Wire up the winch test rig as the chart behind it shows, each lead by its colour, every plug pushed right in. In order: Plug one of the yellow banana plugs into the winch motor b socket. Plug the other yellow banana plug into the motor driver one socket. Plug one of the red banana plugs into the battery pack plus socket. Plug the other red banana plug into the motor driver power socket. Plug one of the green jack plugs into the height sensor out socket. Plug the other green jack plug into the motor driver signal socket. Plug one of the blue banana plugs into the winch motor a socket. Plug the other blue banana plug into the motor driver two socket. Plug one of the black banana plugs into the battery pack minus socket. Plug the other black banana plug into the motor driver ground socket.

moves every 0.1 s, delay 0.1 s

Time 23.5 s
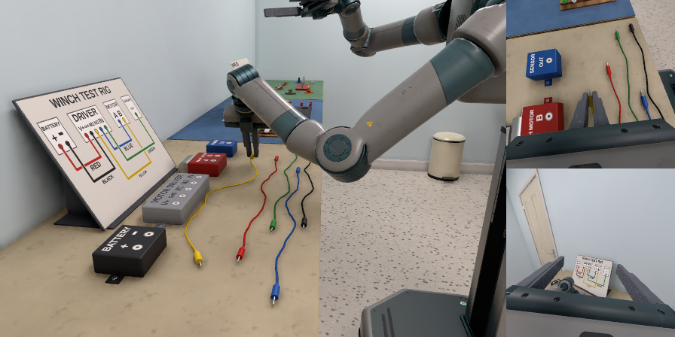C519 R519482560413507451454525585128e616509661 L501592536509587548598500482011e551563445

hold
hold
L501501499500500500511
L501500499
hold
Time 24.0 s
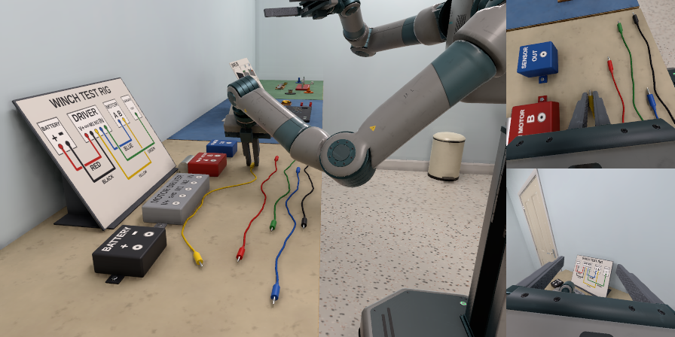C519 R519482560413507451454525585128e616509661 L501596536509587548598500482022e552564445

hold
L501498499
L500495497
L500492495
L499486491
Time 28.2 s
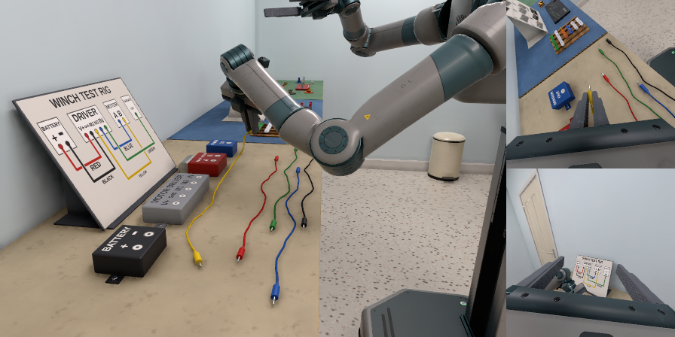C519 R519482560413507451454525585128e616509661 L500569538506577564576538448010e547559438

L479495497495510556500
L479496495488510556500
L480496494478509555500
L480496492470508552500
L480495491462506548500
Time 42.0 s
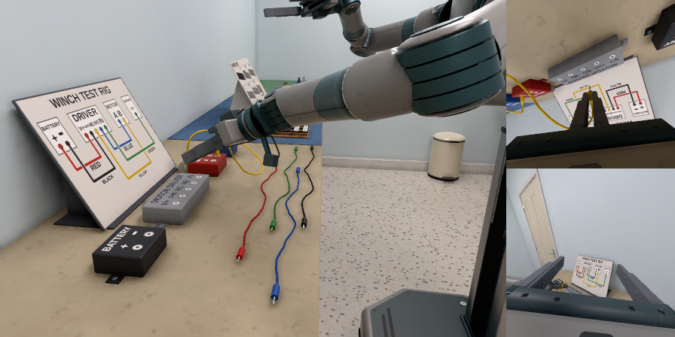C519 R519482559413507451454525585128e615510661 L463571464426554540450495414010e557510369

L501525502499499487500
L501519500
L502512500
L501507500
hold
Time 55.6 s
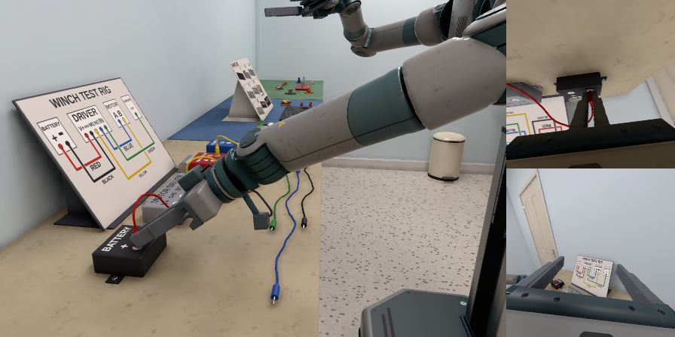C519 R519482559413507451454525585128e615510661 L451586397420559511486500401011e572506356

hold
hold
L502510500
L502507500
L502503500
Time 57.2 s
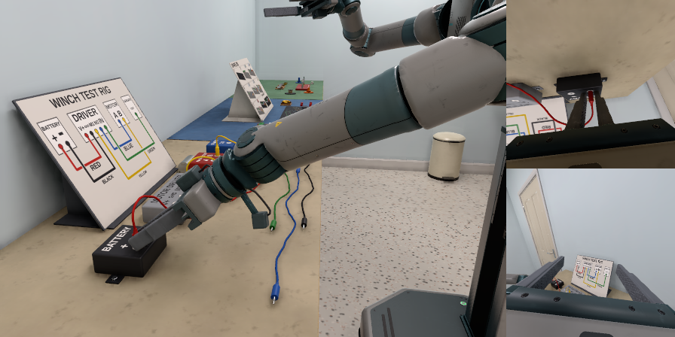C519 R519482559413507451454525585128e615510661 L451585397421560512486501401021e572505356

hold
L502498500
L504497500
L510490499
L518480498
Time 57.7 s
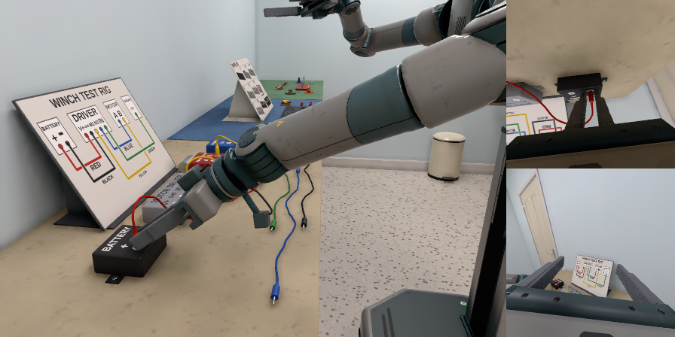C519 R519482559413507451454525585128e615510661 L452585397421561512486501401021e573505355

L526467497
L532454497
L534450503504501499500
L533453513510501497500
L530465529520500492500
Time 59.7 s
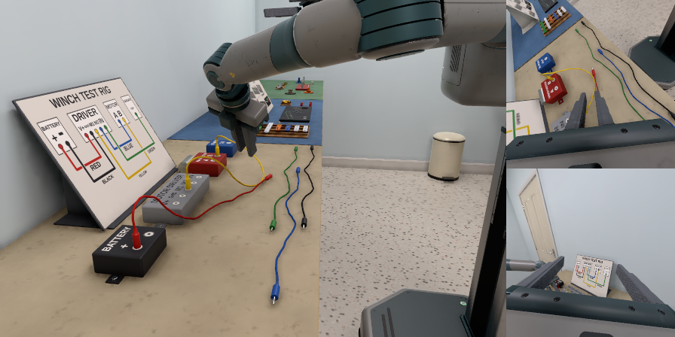C519 R519482559413507451454525585128e615510661 L499570482516579559584521449021e546496379

L517511535491494485500
L511511522495497492500
L507510513
L504507507
hold
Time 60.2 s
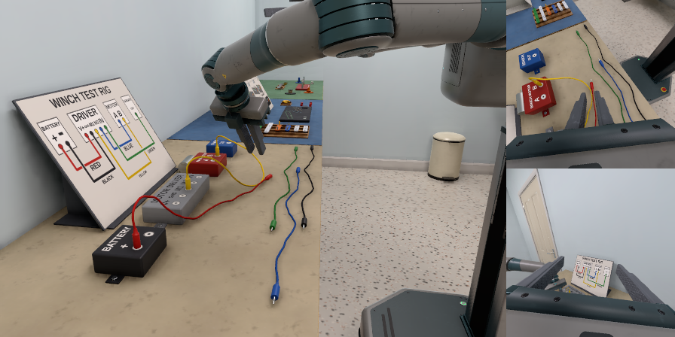C519 R519482559413507451454525585128e615510661 L504574494528580553589500454021e536496394

hold
hold
hold
L503499503500499500500e498497504
L506500508
L512500519499498501500
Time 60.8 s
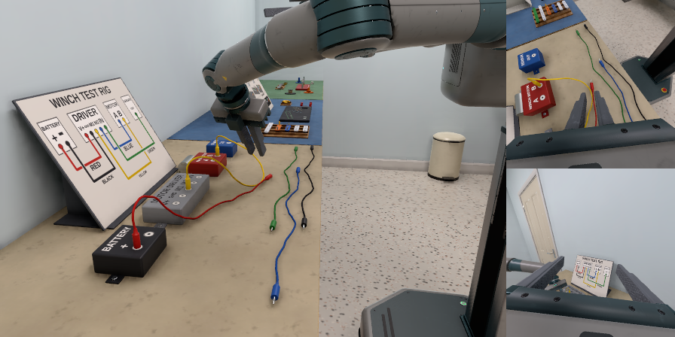C519 R519482559413507451454525585128e615509661 L505575495527580553589500454021e535495395

L518502530499497501500
L523504540
L525508543500498500500
L523514538e488503526
L518520528e491507521
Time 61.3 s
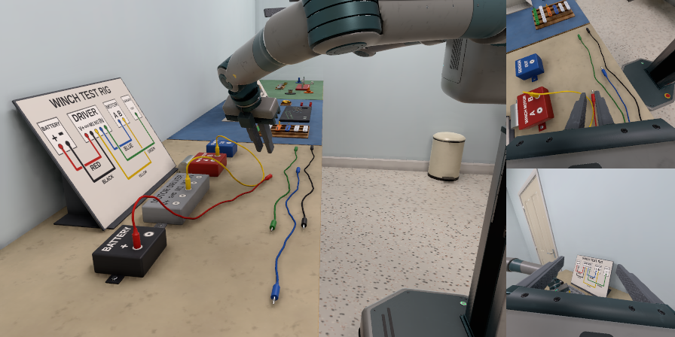C519 R519482559413507451454525585128e615509661 L511576507525581553590500457021e533495400

L510525516e494512516
L505527507e497517510
L501530499
L499530493
L496528488
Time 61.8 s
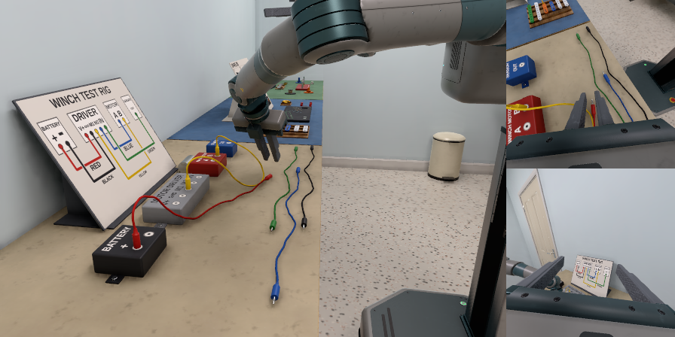C519 R519482559413507451454525585128e615509661 L515588514525581553590500457021e530501406

L494524484
L494519485
L496513489
L498508493
hold
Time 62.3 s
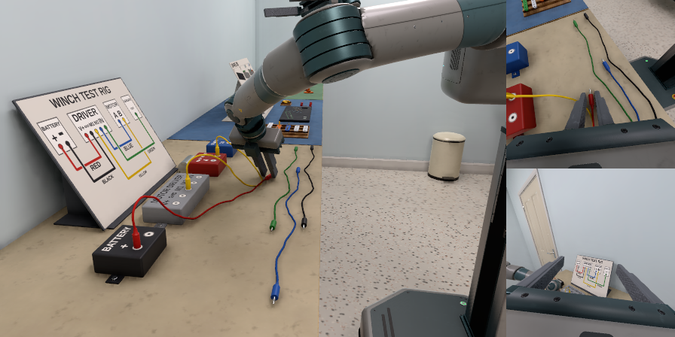C519 R519482559413507451454525585128e615509661 L513596509525581553590500457021e532506404

L500501498
hold
hold
L500500499500500500479
hold
hold
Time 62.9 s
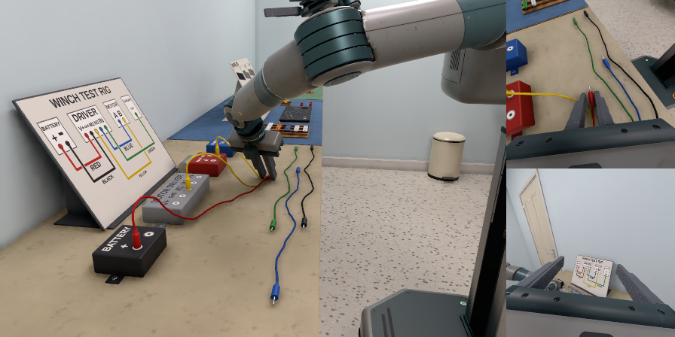C519 R519482559413507451454525585128e615509661 L512597508525581553590500457010e532507404

L501500500
hold
L501498500
L501494500
L501483500500498501500
L500471500500495501500
L498456498501490502500e504467484
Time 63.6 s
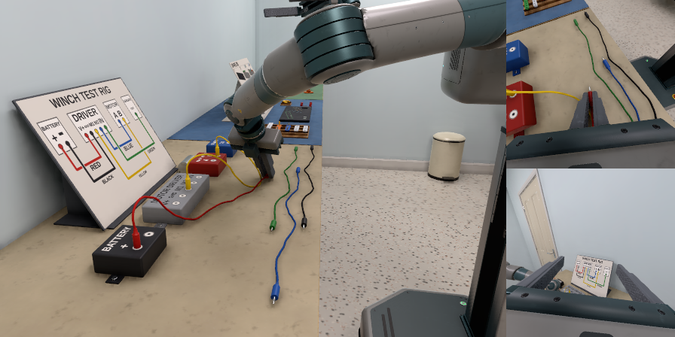C519 R519482559413507451454525585128e615509661 L512594508525581554591500458010e532506404

L495445496502485505500e508459477
Re500500500 L489441491503481510500e513450471
L484442486504479516500e517446469
L483450483503481519500e518450472
L485461484502486519500
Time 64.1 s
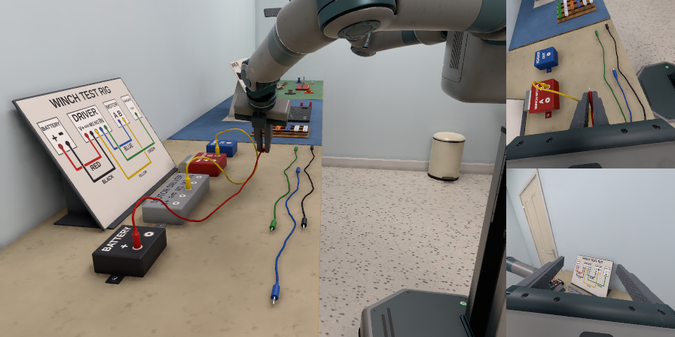C519 R519482559413507451454525585128e616509661 L507572504497581559597516483010e537484392

L488472485500491518500
L489480487499494517500e512500481
L489484488498494517500e512523479
L488484487498494518500e514546475
L486484485498494518500e517559476
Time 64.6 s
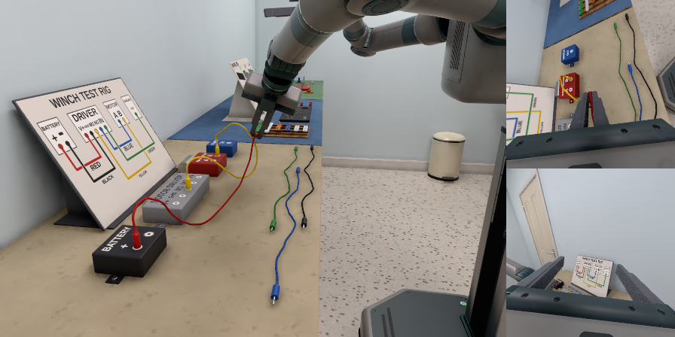C519 R519482559413507451454525585128e616509661 L502564499472578556592539492010e543485383

L480484476494494525500e519563478
L471484464486494535500e519563483
L464485454478494544500e518565491
L460485446469494548500e516567499
L459487441461494546500e513565506
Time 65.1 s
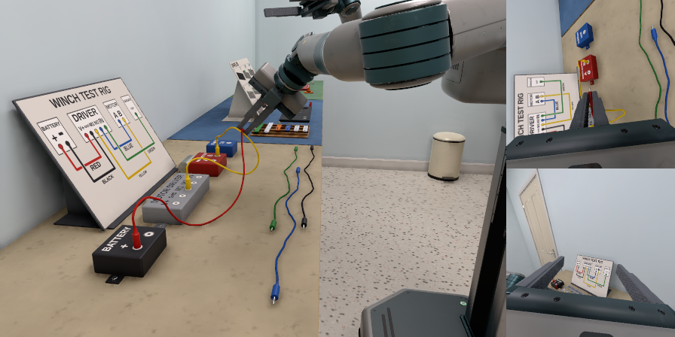C519 R519482559413507451454525585128e616509661 L491558486435566539565574484010e550510376

L461490438454496539500e507547510
L464493438448498531500e499522510
L466495440444502522500e494498506
L466496443442506514500e493484501
L465497446442510507500e495476496
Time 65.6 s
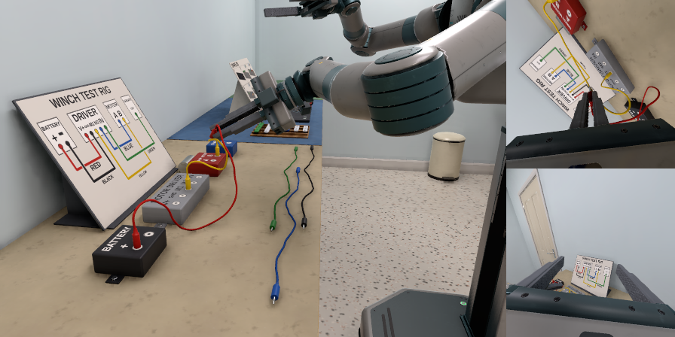C519 R519482559413507451454525585128e616509661 L476556462411545502532566432010e551518378

L464499450446513501500e497473495
L465503457454513495500e498473494
L469510466464512489500e496475498
L475521476475509483500
L483533485484506480500
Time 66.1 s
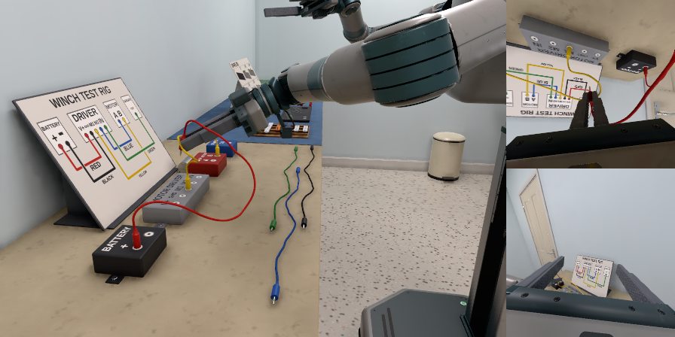C519 R519482559413507451454525585128e616509661 L462558446413548489519512403010e550508376

L492543492490503481500
L498547497495502484500e490504513
L501544499
L501536499499500495500
L502524500
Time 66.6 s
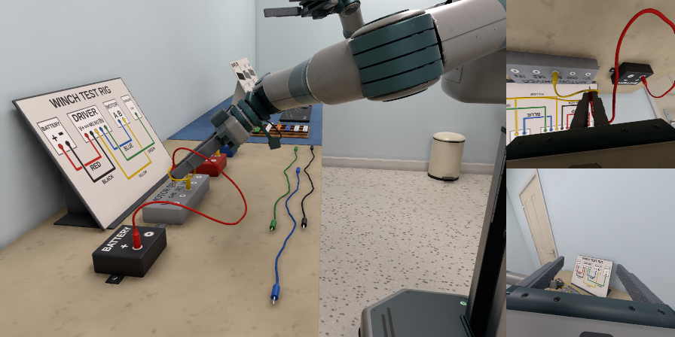C519 R519482559413507451454525585128e616509661 L459576444423563486517500402010e547510380

L501514500500500499500
hold
hold
L501500500
hold
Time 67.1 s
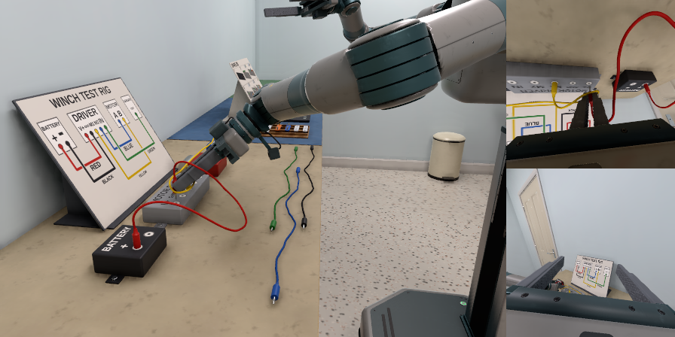C519 R519482559413507451454525585128e616509661 L459579444424564486517500402010e547511381

hold
hold
L501500500500500499500
L500502500
L500505500501500499500
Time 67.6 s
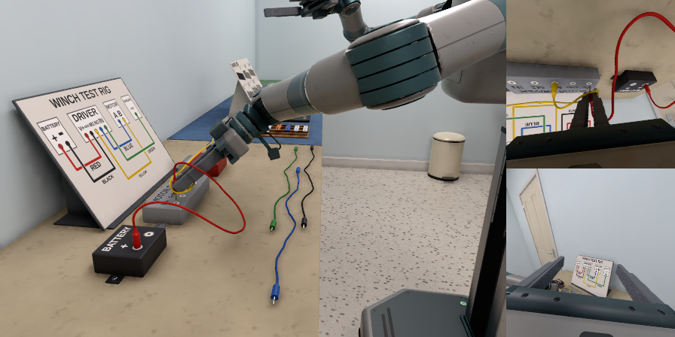C519 R519482559413507451454525585128e616509661 L459580444424564486517500401010e547511381

L500510500
L501514500
L501516500
L501517500
L501519500
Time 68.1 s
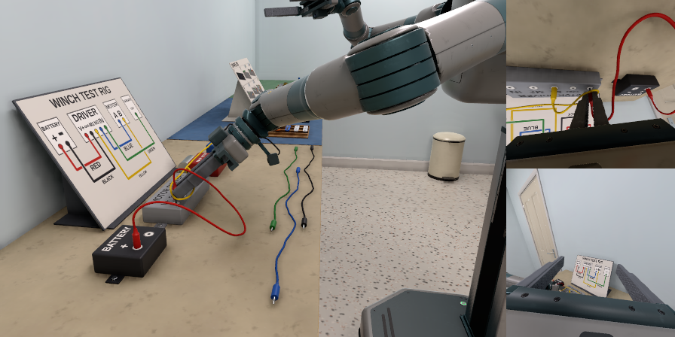C519 R519482559413507451454525585128e616509661 L459584444424564487517500402010e547514381

L501518500
L501517500
L501513500
hold
hold
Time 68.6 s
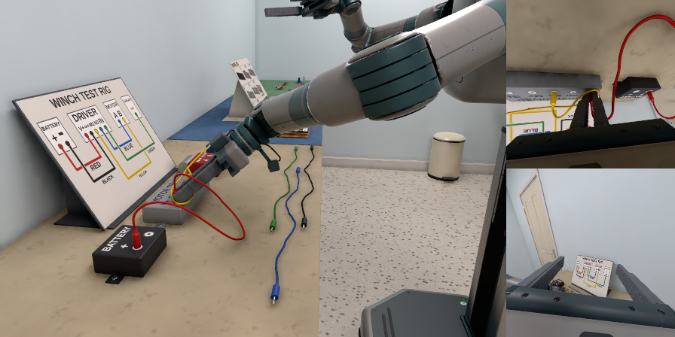C519 R520482559413507451454525585128e615509661 L459586444423563486518500402010e547516382

L501510500e497498503
L501507500
L501503500
L501499500
L501498500
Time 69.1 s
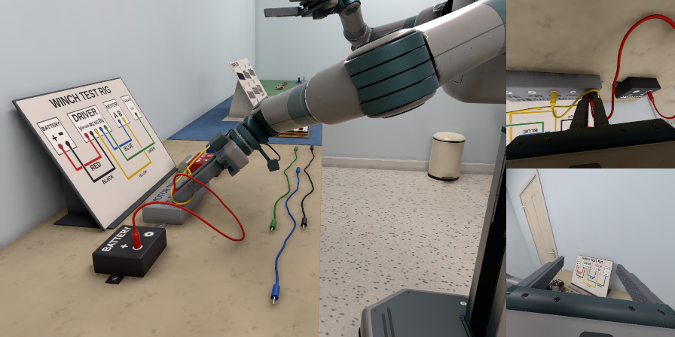C519 R519482559413507451454525585128e615509661 L459586444424563486518500402010e547515382

hold
hold
hold
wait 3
L502498500500500500511
hold
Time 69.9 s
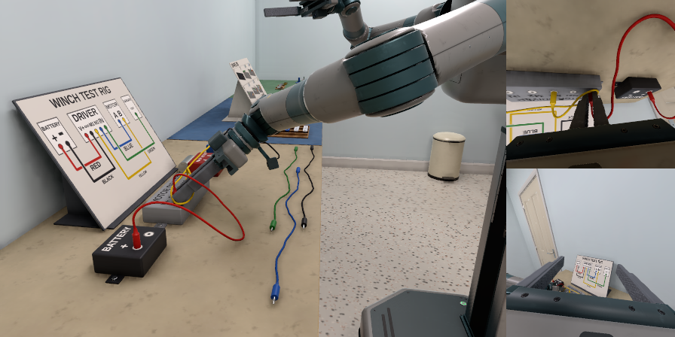C519 R519482559413507451454525585128e616509661 L459586444425565487517500402010e547514382

hold
L501499500
L502498500
L504497500
L509490501
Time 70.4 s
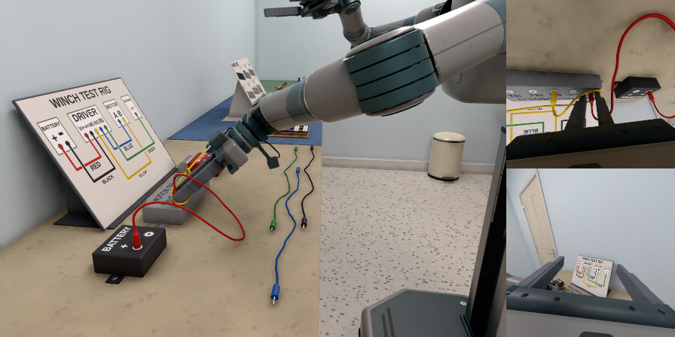C519 R519482559413507451454525585128e616509661 L460585444425565487517500402021e547514381

L517480503
L525466504
L531454506e504480489
L533449509502499500500e503478490
L531451514505499500500
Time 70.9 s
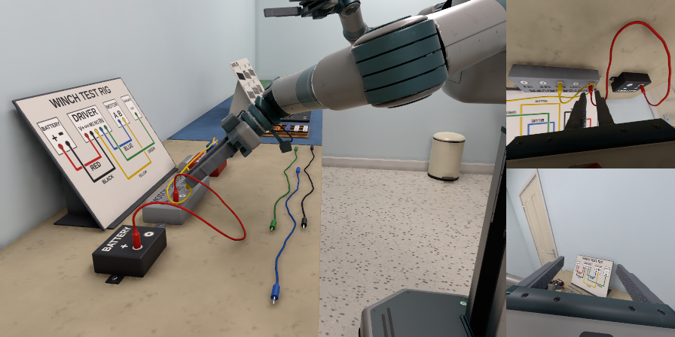C519 R519482559413507451454525585128e616509661 L467574446425565487517501401021e548510378

L528463523510499500500
L525479533517499500500
L526493546524498499500e499508502
L529502559531498497500e497515508
L534507571537497493500e496521511
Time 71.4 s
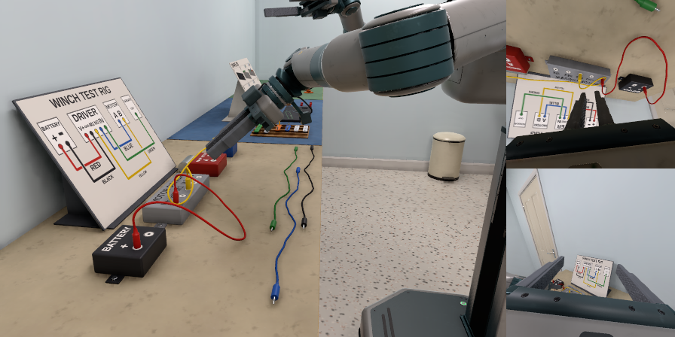C519 R519482559413507451454525585128e616509661 L479564460426567502520525405021e549508377

L539509581541496489500e494526515
L543511586542495484500e492529519
L544511588541495480500e491532524
L546511588539494475500e489533529
L546510588536494472500e488534535
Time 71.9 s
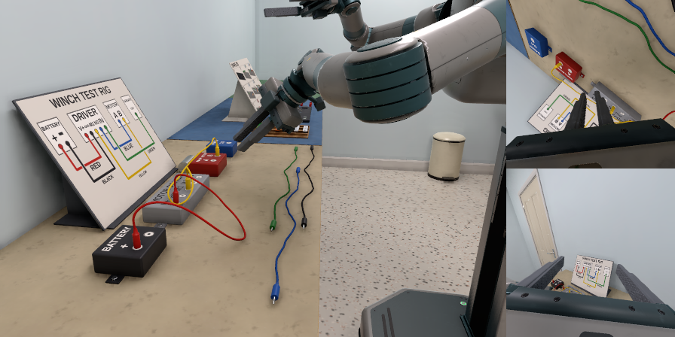C519 R519482559413507451454525585128e616509661 L495569494439571535537565433021e546519385

L547510587532493468500e486533541
L547510587528493465500e485532547
L548510586524492463500e484531554
L549510585520491461500e485532560
L548510583515491460500e485528566
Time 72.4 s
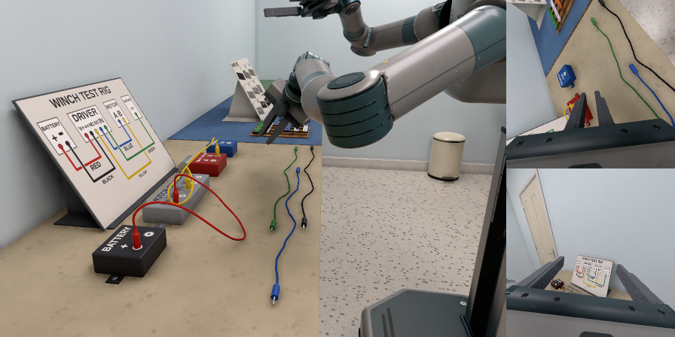C519 R519482559413507451454525585128e616509661 L514573528469575558573558464021e540532405

L548510581510491460500e487526571
L545509576506491462500e490521572
L542509569502492466500
L536511560499493471500
L529514551498494477500
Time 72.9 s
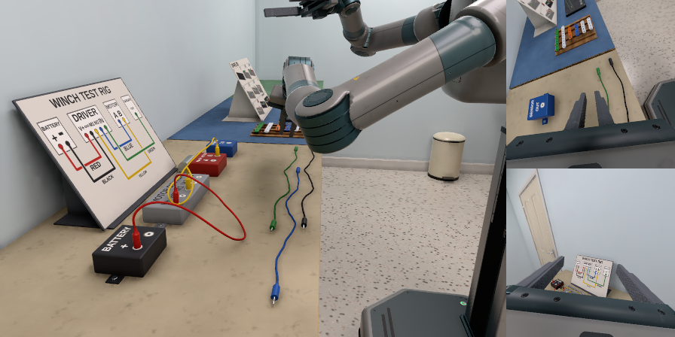C519 R519482560413507451454525585128e616509661 L531578558501578562596516478021e536541433

L522518541498496484500
L516520533499497490500
L511521525
L507519519
L504515513e503505514
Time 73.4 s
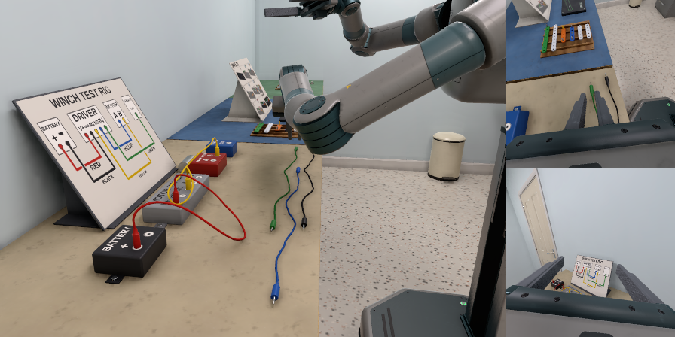C519 R519482559413507451454525585128e615509661 L537586572511578561598500482021e538546447

hold
L501504503
L501501501500500500500
hold
L501499499
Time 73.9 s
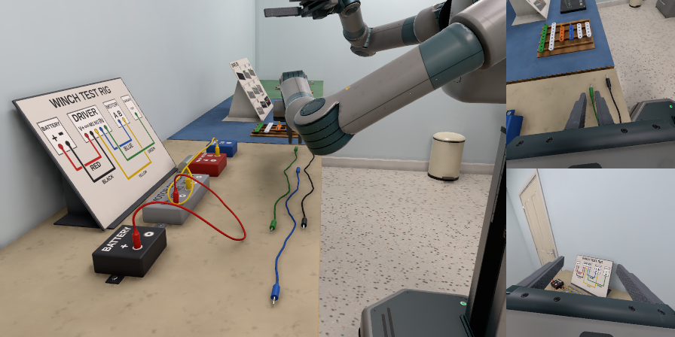C519 R519482559413507451454525585128e615509661 L538589574511579561598500482021e538547449

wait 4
L500499498
hold
hold
hold
L501500500
L502503501
L503509505
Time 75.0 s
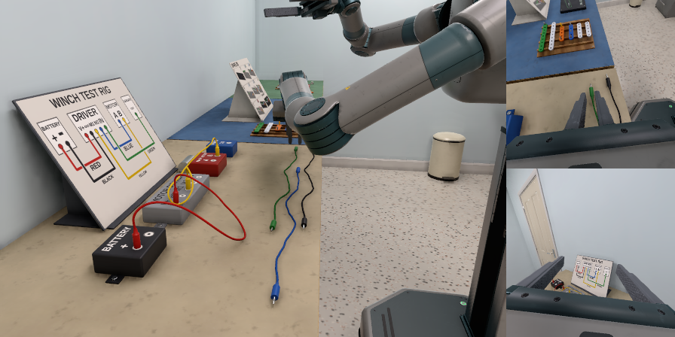C519 R519482559413507451454525585128e615509661 L538589574511579561598500482021e538547449

L504514508
L504517511
L504518512
L503513509
L502508506
